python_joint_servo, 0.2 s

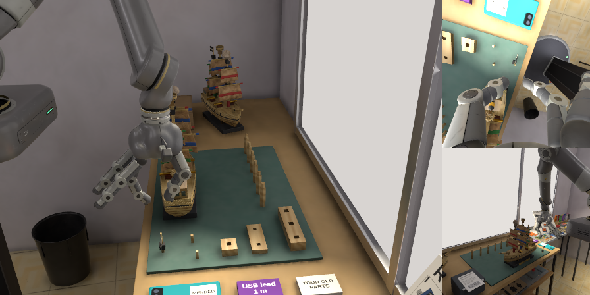R joints -54 49 -61 134 52 53 90, 416 -8 161, -7 -2 -100, -94 -33 8, 27, tips 0 -27 176, 30 125 157, 0 24 178, -30 125 157. Torso joints 845. Base. Camera 598 -830 668, -4 90 -43, 100 3 -3
arm.servo_j([-0.951, 0.859, -1.071, 2.340, 0.907, 0.923, 1.566])
arm.gripper.move(0.027)
arm.move_thumb(0.000, -0.027, 0.176)
arm.move_index(0.030, 0.125, 0.157)
arm.move_middle(0.000, 0.024, 0.178)
arm.move_ring(-0.030, 0.125, 0.157)
torso.move(0.845)
base.move(0.000, 0.000, 0.000)

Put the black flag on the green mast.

arm.servo_j([-0.857, 0.964, -0.974, 2.321, 1.077, 0.905, 1.589])
arm.move_index(0.030, 0.125, 0.156)
arm.move_middle(0.000, 0.024, 0.179)
arm.move_ring(-0.030, 0.125, 0.156)
